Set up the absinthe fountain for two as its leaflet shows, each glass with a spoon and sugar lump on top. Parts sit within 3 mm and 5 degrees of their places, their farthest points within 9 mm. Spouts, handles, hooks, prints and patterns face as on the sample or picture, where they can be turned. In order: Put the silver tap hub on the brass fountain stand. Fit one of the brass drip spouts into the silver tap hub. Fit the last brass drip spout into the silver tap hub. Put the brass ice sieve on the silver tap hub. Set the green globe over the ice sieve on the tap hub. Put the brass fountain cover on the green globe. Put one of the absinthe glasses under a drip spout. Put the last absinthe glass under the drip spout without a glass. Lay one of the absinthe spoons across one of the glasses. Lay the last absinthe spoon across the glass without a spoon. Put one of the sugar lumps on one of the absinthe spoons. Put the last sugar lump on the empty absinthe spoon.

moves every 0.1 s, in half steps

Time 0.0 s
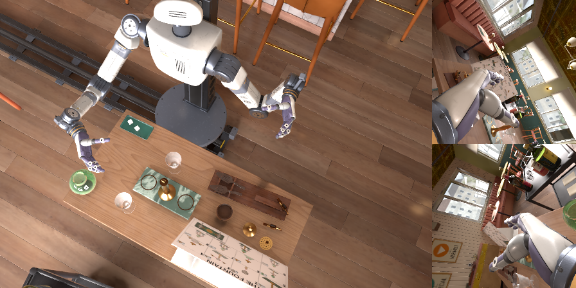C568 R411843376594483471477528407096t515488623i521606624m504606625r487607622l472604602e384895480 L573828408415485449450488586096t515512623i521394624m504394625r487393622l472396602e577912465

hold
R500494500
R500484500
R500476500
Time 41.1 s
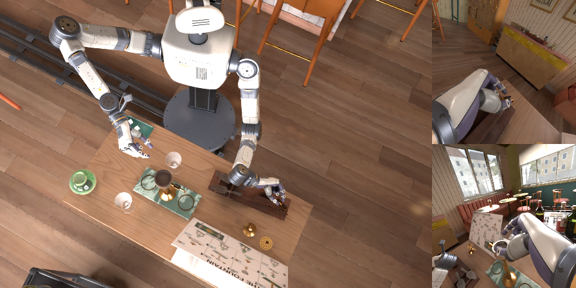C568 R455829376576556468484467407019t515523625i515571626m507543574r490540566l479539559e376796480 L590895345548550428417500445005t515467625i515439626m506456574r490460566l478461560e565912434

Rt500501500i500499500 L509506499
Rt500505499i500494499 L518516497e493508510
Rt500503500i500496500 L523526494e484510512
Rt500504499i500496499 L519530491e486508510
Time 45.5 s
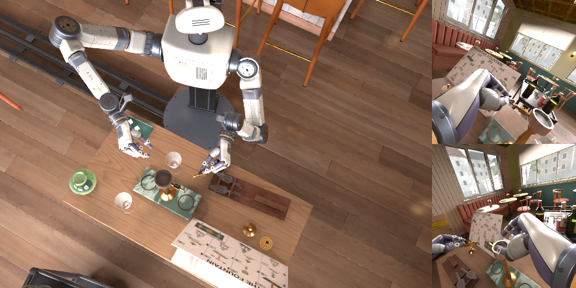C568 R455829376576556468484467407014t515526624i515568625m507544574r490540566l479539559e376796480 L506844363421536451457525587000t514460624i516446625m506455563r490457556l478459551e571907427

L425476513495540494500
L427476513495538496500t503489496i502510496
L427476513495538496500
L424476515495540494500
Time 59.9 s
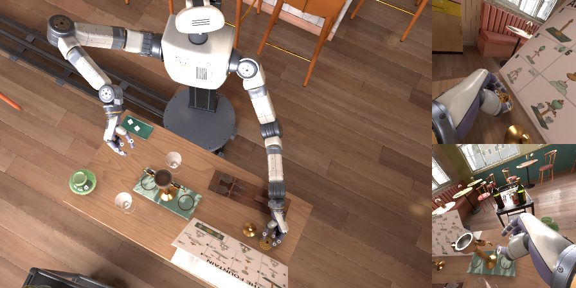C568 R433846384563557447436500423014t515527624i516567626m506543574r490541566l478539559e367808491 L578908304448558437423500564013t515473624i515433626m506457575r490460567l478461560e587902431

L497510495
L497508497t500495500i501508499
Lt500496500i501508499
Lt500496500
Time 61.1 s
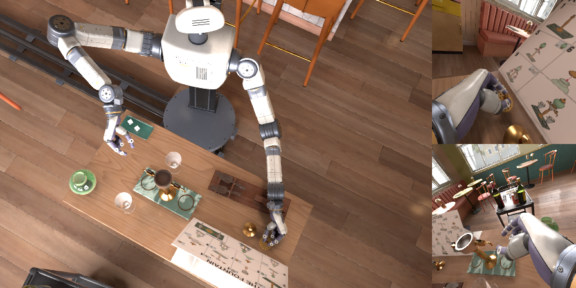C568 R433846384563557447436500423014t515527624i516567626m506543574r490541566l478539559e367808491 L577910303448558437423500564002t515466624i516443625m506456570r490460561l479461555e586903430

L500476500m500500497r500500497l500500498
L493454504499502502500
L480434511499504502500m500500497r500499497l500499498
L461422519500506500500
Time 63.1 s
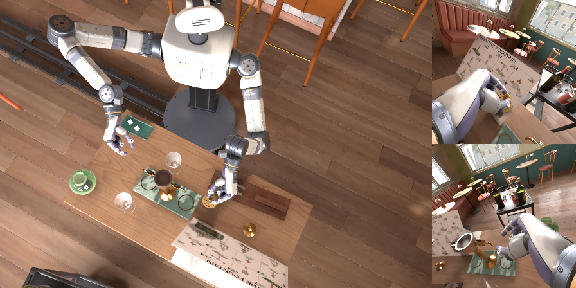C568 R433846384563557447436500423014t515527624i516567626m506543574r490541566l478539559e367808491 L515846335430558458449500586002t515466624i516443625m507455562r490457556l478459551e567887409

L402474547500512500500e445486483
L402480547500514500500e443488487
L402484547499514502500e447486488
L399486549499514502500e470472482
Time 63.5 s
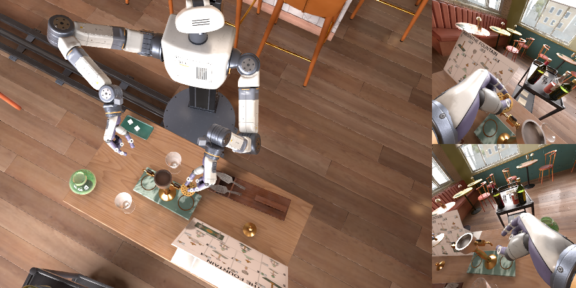C568 R433847384563557447436500423014t515527624i516567626m506543574r490541566l478539559e367808491 L491840346426557465458500591002t515466624i516443625m507455562r490457556l478459551e556884406

L401486549500512500500e486458477
L409496545500512500500e489460480
L421510539502510501500e490474486
L444524527502508501500e492494498
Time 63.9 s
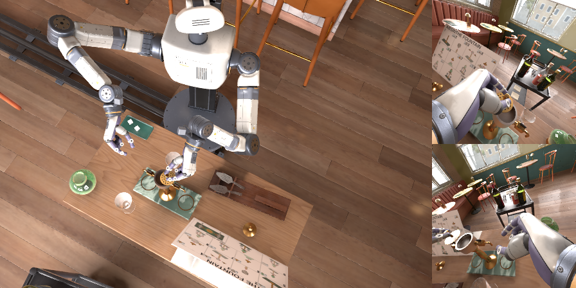C568 R433846384563557447436500423014t515527624i516567626m506543574r490541566l478539559e367808491 L474839355424557470464500593002t515466624i516443625m507455562r490457556l478459551e553877402

L471530512
L493528504
hold
hold
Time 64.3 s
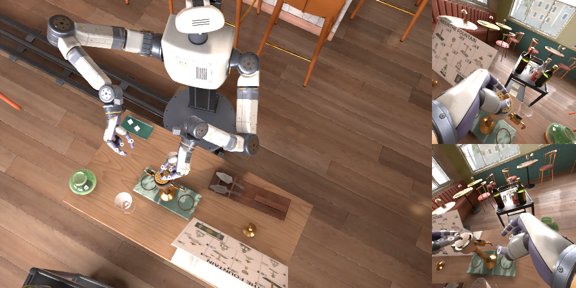C568 R433846384563557447436500423014t515527624i516567626m506543574r490541566l478539559e367808491 L469845358423557473466499594002t515466624i516443625m507455562r490457556l478459551e553879403

hold
L500500500
L500502500t502490497
L501510498498500499500
L501518498499500498500
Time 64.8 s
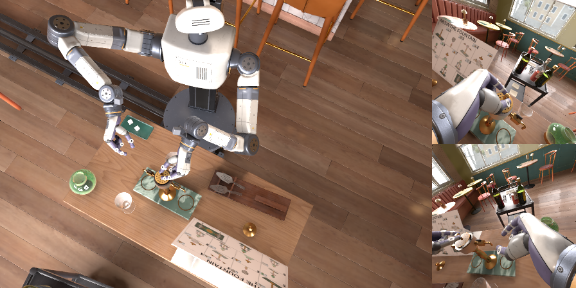C568 R433846384563557447436500423014t515527624i516567626m506543574r490541566l478539559e367808491 L469845358423557473466500594002t515466624i516443625m507455562r490457556l478459551e553880403

L501522498
L500522500
L500522500
L500518500
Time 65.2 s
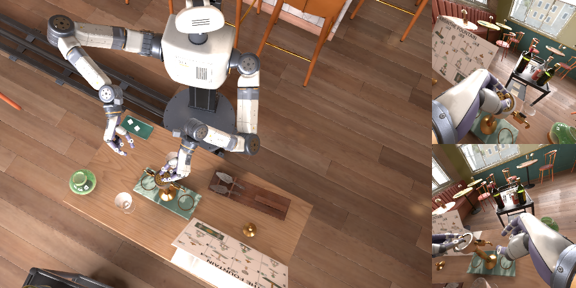C568 R433846384563557447436500423014t515527624i516567626m506543574r490541566l478539559e367808491 L469850357423558472466500594002t515467624i516443625m507455562r490457556l478459551e554883405

hold
hold
L500502500
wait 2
L500490500
L500478500
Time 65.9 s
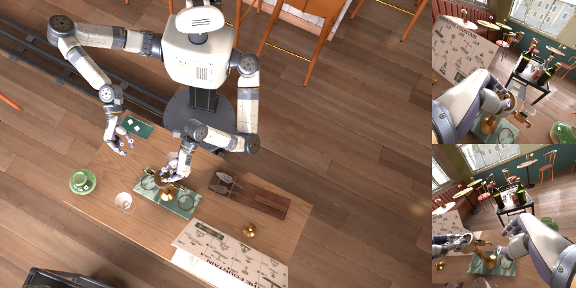C568 R433846384563557447436500423014t515527624i516567626m506543574r490541566l478539559e367808491 L469851357423558472466500594002t516467624i516443625m507455562r490457556l478459551e554883405

L500470500
L499472502
L499482502
hold
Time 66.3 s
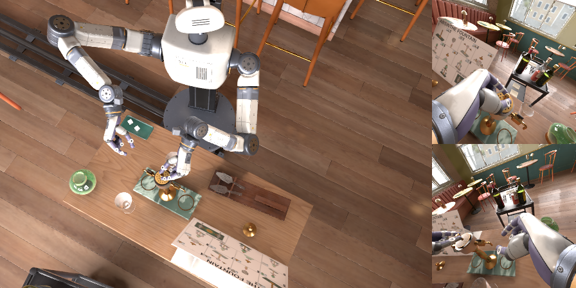C568 R433846384563557447436500423014t515527624i516567626m506543574r490541566l478539559e367808491 L469845357423558472466500594002t516467624i516443625m507455562r490457556l478459551e553880403

hold
hold
hold
L502508501
L502516499e511508504
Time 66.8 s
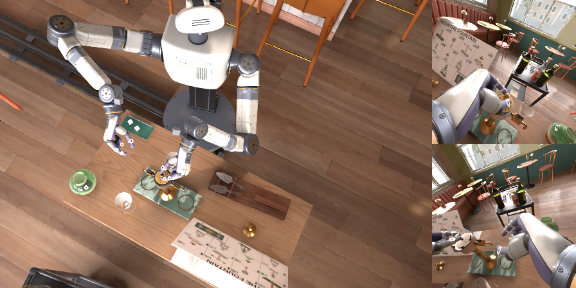C568 R433846384563557447436500423014t515527624i516567626m506543574r490541566l478539559e367808491 L469846357423558472466500594002t516467624i516443625m507455562r490457556l478459551e553880404

L501522498500498500500e511514505
L500522500e506512506
L499520502e508512507
L500514500
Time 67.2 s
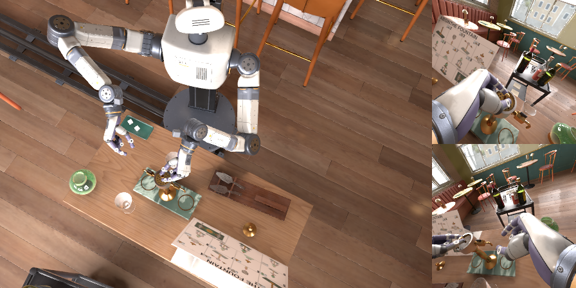C568 R433846384563557447436500423014t515527624i516567626m506543574r490541566l478539559e367808491 L469851357424558472466500594002t516467624i516443625m507455562r490457556l478459551e555883405

hold
L500502500
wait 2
L500490500
L500478500
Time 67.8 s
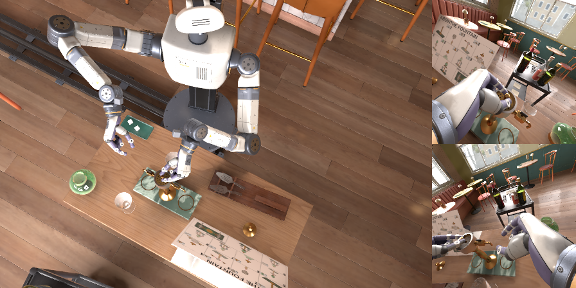C568 R433846384563557447436500423014t515527624i516567626m506543574r490541566l478539559e367808491 L469851357424558472466500594002t516467624i516443625m507455562r490457556l478459551e555883405

L500470500
L500472500
L500482500
hold
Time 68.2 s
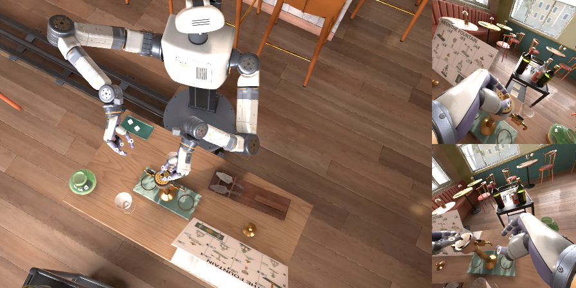C568 R433846384563557447436500423014t515527624i516567626m506543574r490541566l478539559e367808491 L469845357424558472465500594002t516467624i516443625m507455562r490457556l478459551e553879403

hold
L500508500498500499500
L499518502
L499524502498500499500
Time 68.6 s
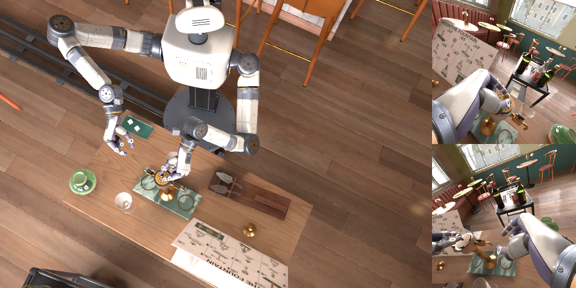C568 R433846384563557447436500423014t515527624i516567626m506543574r490541566l478539559e367808491 L469847357424558471465501594002t516467624i516443625m507455562r490457556l478459551e553881404

L500522500
L500518500
L500514500
L500508500
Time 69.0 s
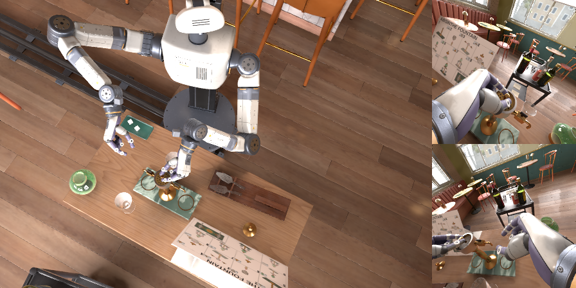C568 R433846384563557447436500423014t515527624i516567626m506543574r490541566l478539559e367808491 L469851357424558471466502594002t516467624i516443625m507455562r490457556l478459551e555883405

hold
hold
L500490500
L500478500
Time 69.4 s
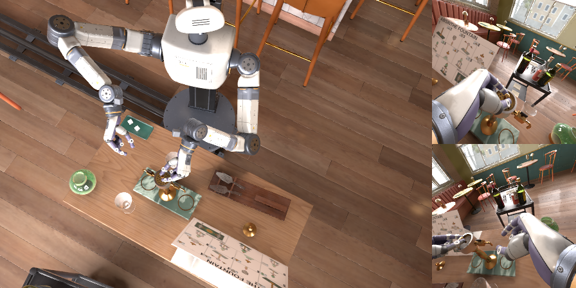C568 R433846384563557447436500423014t515527624i516567626m506543574r490541566l478539559e367808491 L469850357424558471465502594002t516467624i516443625m507455562r490457556l478459551e554883405

L500470500
L500472500
L500482500
hold
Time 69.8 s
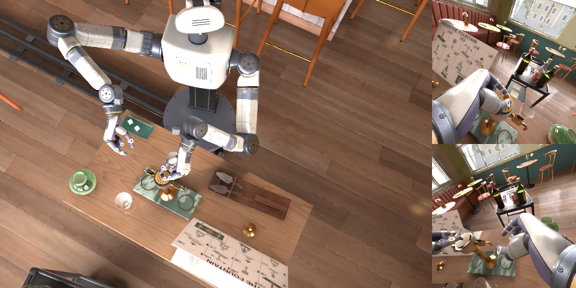C568 R433846384563557447436500423014t515527624i516567626m506543574r490541566l478539559e367808491 L469845357424558471466502594002t516467624i516443625m507455562r490457556l478459551e553880404

hold
hold
L500508500e508502500
L500516500500502500500
L500522500
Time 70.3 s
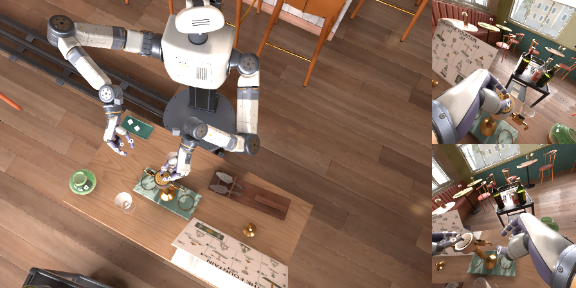C568 R433846384563557447436500423014t515527624i516567626m506543574r490541566l478539559e367808491 L469848357424558472466502594002t516467624i516443625m507455562r490457556l478459551e554881404

L500522500
L500518500
L500514500
hold
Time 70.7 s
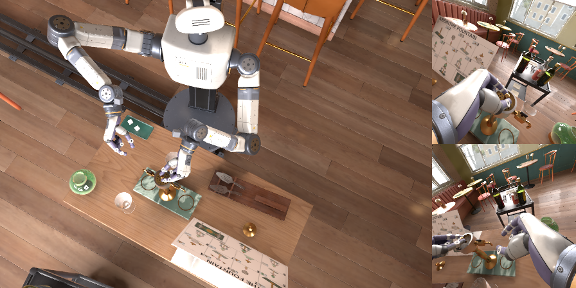C568 R433846384563557447436500423014t515527624i516567626m506543574r490541566l478539559e367808491 L469851357424558472466502594002t516467624i516443625m507455562r490457556l478459551e555883405

L500502500
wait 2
R498500499
R490498497499502502500
R478494497497506503500
R462488495496510505500e497500518
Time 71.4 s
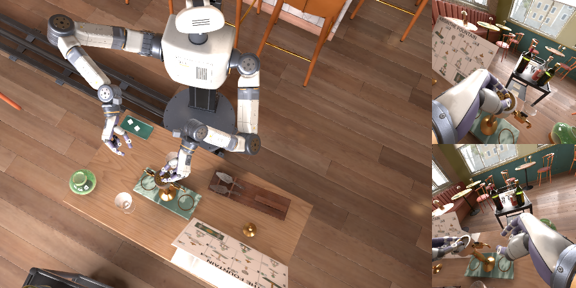C568 R430846383560558445434498425014t515527624i516567626m506543574r490541566l478539559e366809492 L469851357424558472466502594002t516467624i516443625m507455562r490457556l478459551e555883405

R445482496496512507500e496500526
R428478495495516509500e494506534
R413476497493520510500e490514541
R398474500493522510500e491518543
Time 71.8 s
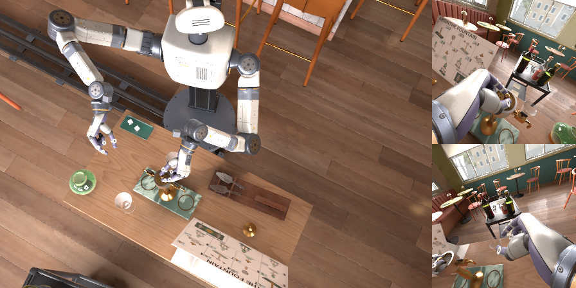C568 R414841382550559436426491434014t515527624i516567626m506543574r490541566l478539559e365810498 L469851357424558472466502594002t516467624i516443625m507455562r490457556l478459551e555883405

R386474505495526511500e490522547
R377476513496528511500e489530549
R371478519497530510500e489538549
R369484525498530508500e490544547
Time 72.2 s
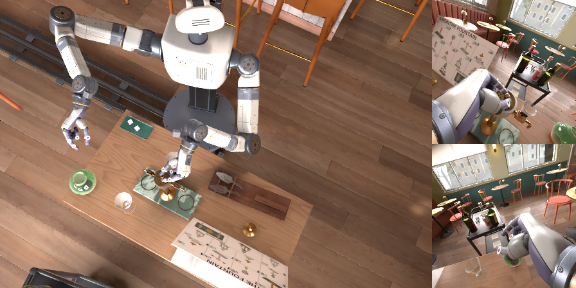C568 R388836385532560427415484450014t515527624i516567626m506543574r490541566l478539559e363816508 L469851357424558472466502594002t516467624i516443625m507455562r490457556l478459551e555883405

R368494529500530506500e491548543
R371504534505528506500e491558537
R378516536507526504500e492566527
R389528535508524500500e493570523
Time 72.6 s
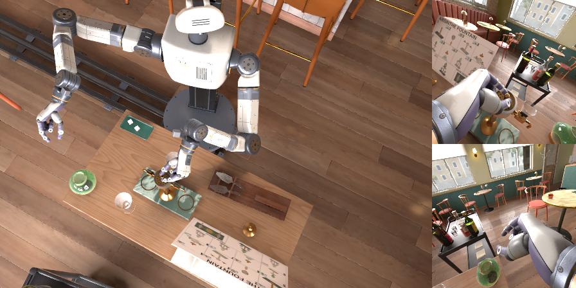C568 R361838392516563424408482466014t515527624i516567626m506543574r490541566l478539559e361828516 L469851357424558472466502594002t516467624i516443625m507455562r490457556l478459551e555883405

R403540529511520499500
R420548522514516496500
R438558512518510495500e496568484
R454562501518506495500e499570470
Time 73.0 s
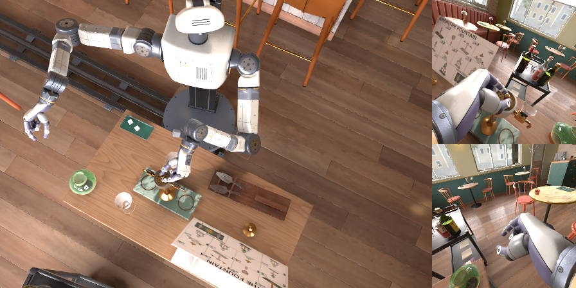C568 R346849396511570430404488473014t515527624i516567626m506543574r490541566l478539559e360843516 L469851357424558472466502594002t516467624i516443625m507455562r490457556l478459551e555883405

R474562488518498495500e501568463
R492562477521494494500
R511556466523488494500
R526548456521484498500e506544431
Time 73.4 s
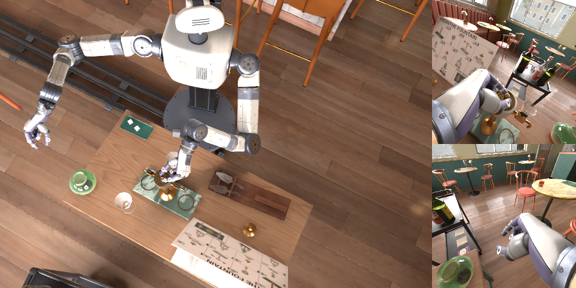C568 R345861391518579441406496466014t515527624i516567626m506543574r490541566l478539559e360857506 L469851357424558472466502594002t516467624i516443625m507455562r490457556l478459551e555883405

R539540449521480500500e508532427 Lt500490497i502511496
R545528447520478502500e510524426
R552518447518476503500e513516424
R556510446517476505500e515508425
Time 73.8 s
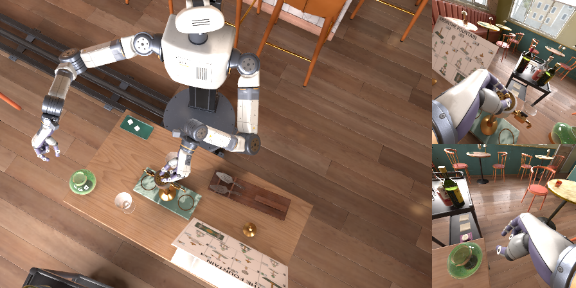C568 R355867381525587456413500451014t515527624i516567626m506543574r490541566l478539559e362862491 L469851357424558472466502594002t516467624i517443625m507455562r490457556l478459551e555883405

R557502450517476507500e515500431
R556494454516476509500e516494434
R552488459514478510500e514486440
R548486465512480510500e514484448
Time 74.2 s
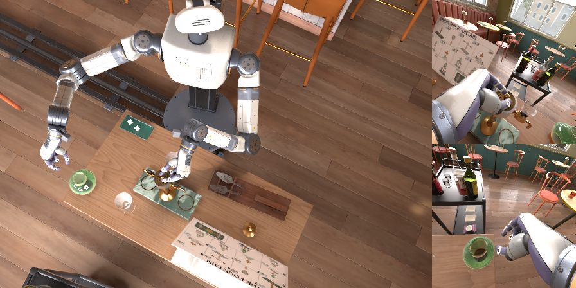C568 R365866373525592469421501439014t515527624i516567626m506543574r490541566l478539559e366861477 L469851357424558472466502594002t516467624i517443625m507455562r490457556l478459551e555883405

R542486471510482509500e513486456
R537486476508484509500e512484462
R531486480506488508500e509484471
R523488486505492506500
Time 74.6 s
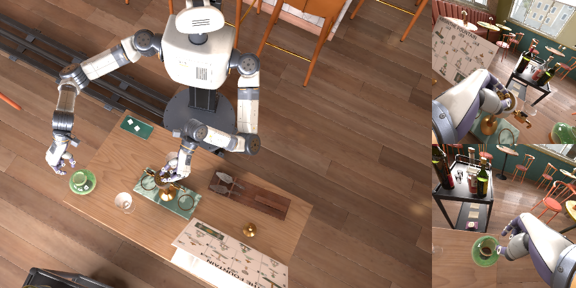C568 R373863368522595477428500431014t515527624i516567626m506543574r490541566l478539559e368857469 L469851357424558472466502594002t516467624i517443625m507455562r490457556l478459551e555883405

R516492490503494505500
R508496494501496502500
hold
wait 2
Rt500497501i500504501m500500503
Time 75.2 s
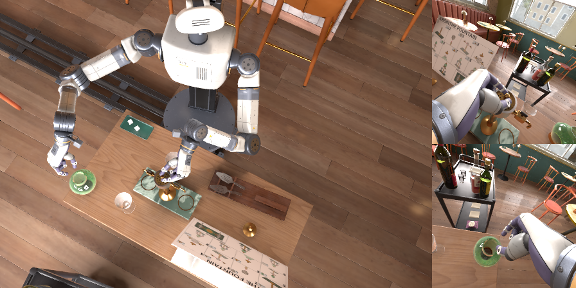C568 R375862367521596479430500428014t515527624i516567626m506543574r490541566l478539559e369856467 L469851357424558472466502594002t516467624i517443625m507455562r490457556l478459551e555883405

Rt500487502i500515502m499501516
Rt500474501i505528501m498519539
Rt500467498i507532498m499551546
Rt500474497m499555533
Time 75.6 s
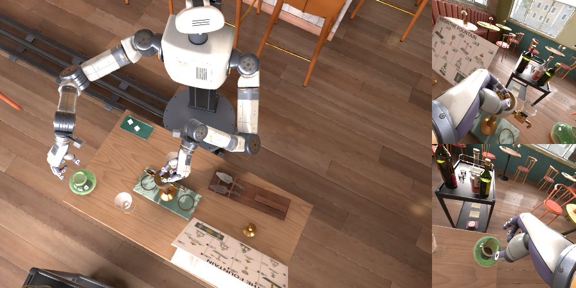C568 R375862367521596479430500429060t515503626i519594627m504561614r490541566l478539559e369856467 L469851357424558472466502594002t516467624i517443625m507455562r490457556l478459551e555883405

Ri504511497m502538513
Rm502521501
Rm502510499
hold
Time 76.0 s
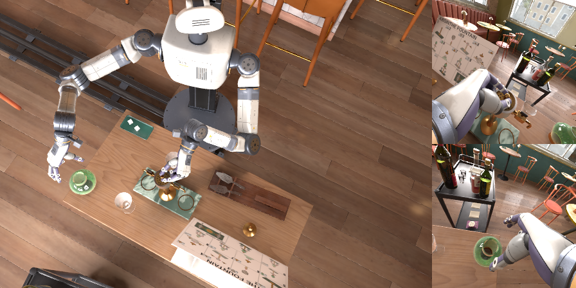C568 R375862367521596479430500429096t515489623i523605624m506605626r490541566l478539559e369857467 L469851357424558472466502594002t516467624i517443625m507455562r490457556l478459551e555883405

Rm500502499
R500504500t500512501i500488501m500492499 Lt500493498i500507497
R501510498500504500500t500516501i500484501m500488500 Lt500498500i500502500
R502520499500510500500i500486501m500488500 Lt500502500i500498500
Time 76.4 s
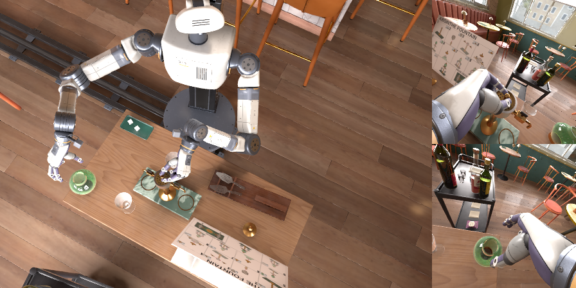C568 R375863367521596479429500429083t515499625i523594625m507599625r490541566l478539559e369857467 L469851357424558472466502594003t516467624i516443625m507455562r490457556l478459551e555883405

R505530497500516500500t500504500i500495500m500488500 Lt500504500i500497500
R507540496500518500500t500503500i500497500m500495500 Lt500507500i500492500m500500501r500501501l500500501
R507542496500520500500m500495500 Li499491500m500501505r500502504l500500503
R507538496500518500500t500507500i500499500m500501500 L504500501t500502500i499494500m500501504l500501503
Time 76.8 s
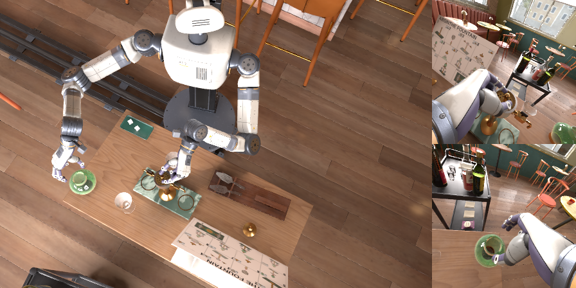C568 R376870366518596477421500438069t515505624i523588625m506589625r490541566l478539559e370860467 L469851357424558472466502594013t516473624i516436625m507455564r490458557l478459552e555884405

R505530497500514500500t500501500m500499500 L517496507t499500500m500502508r500502506l501502505
R502520499500510500500m500499500 L536492513i499500500m500502505r500500504l501501503
L558492516m500502504r500500504l500500503
L573496516500498500500m500500502r500500502l500500502e560506510
